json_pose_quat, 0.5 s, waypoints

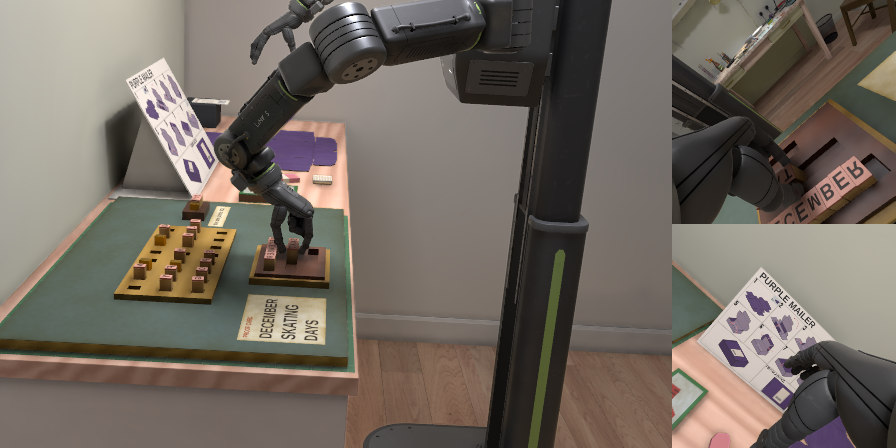R 476 -353 1100, 0 0 -100, 100 0 0, 81, tips 13 -10 103, 18 89 104, 3 90 105, -11 90 102, -24 88 86. L 399 247 854, -1 0 -100, 100 0 -1, 12, tips 13 -22 104, 13 -55 106, 5 -38 53, -8 -36 47, -18 -35 43. Base. Camera 359 1654 1343, -2 -95 -30, -100 0 6
{"right": {"position": [0.476, -0.353, 1.100], "rotation": [0.001, -0.707, -0.707, 0.000], "gripper": 0.081, "thumb": [0.013, -0.010, 0.103], "index": [0.018, 0.089, 0.104], "middle": [0.003, 0.090, 0.105], "ring": [-0.011, 0.090, 0.102], "little": [-0.024, 0.088, 0.086]}, "left": {"position": [0.399, 0.247, 0.854], "rotation": [0.002, -0.707, -0.707, 0.002], "gripper": 0.012, "thumb": [0.013, -0.022, 0.104], "index": [0.013, -0.055, 0.106], "middle": [0.005, -0.038, 0.053], "ring": [-0.008, -0.036, 0.047], "little": [-0.018, -0.035, 0.043]}, "base": [0.000, 0.000, 0.000]}

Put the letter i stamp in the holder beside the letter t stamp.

{"right": {"position": [0.476, -0.352, 1.100]}, "left": {"position": [0.422, 0.231, 0.885], "rotation": [-0.034, -0.558, -0.827, -0.058], "gripper": 0.015, "thumb": [0.013, -0.021, 0.104], "index": [0.013, -0.059, 0.106], "middle": [0.005, -0.037, 0.061], "ring": [-0.008, -0.034, 0.053], "little": [-0.018, -0.034, 0.047]}}
